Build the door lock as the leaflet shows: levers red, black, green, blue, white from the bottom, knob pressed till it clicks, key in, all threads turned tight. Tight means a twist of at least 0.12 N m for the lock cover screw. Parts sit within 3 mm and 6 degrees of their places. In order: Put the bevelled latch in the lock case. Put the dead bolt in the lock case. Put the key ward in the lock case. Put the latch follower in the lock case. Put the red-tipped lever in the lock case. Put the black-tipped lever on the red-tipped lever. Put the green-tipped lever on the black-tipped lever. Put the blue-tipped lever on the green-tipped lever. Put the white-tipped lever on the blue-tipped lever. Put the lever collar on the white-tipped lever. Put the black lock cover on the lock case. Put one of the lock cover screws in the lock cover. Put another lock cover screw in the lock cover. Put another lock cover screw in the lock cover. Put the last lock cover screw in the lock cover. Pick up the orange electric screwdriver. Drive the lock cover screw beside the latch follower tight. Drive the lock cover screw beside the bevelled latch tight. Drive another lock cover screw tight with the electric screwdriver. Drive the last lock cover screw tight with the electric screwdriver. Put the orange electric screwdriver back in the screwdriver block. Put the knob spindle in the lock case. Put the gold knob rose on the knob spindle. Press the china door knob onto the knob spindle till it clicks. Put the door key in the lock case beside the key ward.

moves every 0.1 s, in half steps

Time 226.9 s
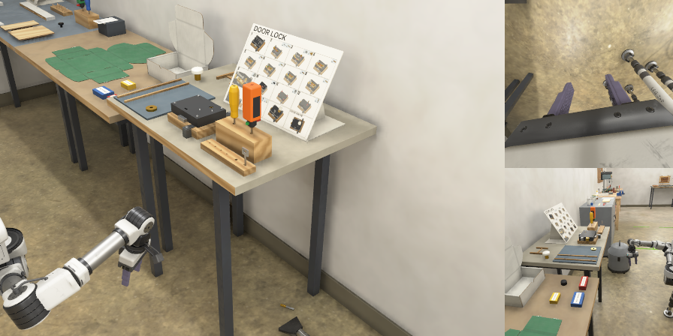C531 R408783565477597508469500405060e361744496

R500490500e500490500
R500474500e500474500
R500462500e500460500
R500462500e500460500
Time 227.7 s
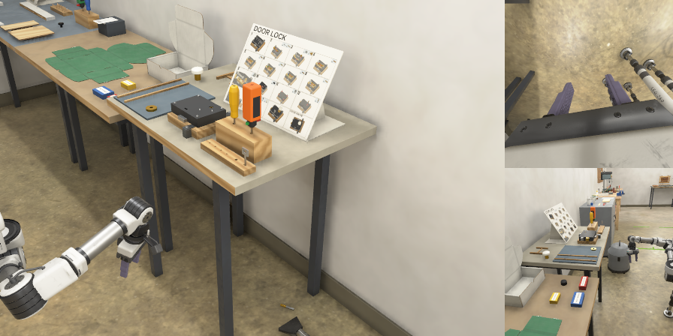C531 R408774565477597508469500405060e361735496

R500500500
hold
R502504501500500500468
R504512508500500497500
R506526518498500493500
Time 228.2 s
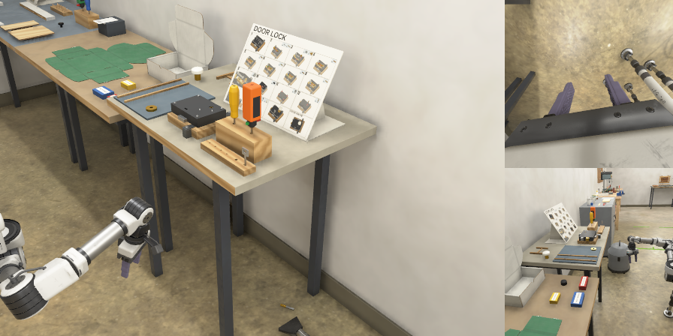C531 R408776566478597508469500405051e361736496

R514550531497498488500
R519572543496496482500
R522588553495496478500
R524594557494498475500
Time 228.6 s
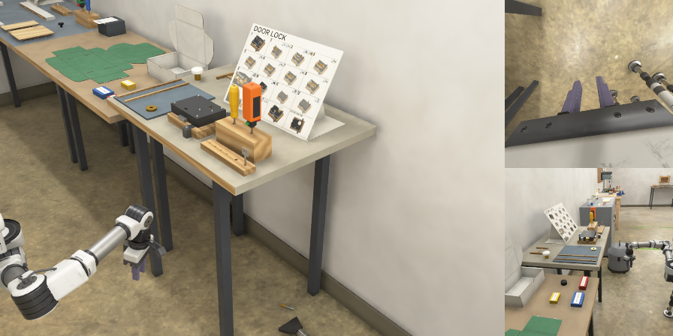C531 R412791575491600504471501404028e366738498

R526596561494498475500
R526596561494496475500
R526596561494496475500
R526596561495496473500e552530541
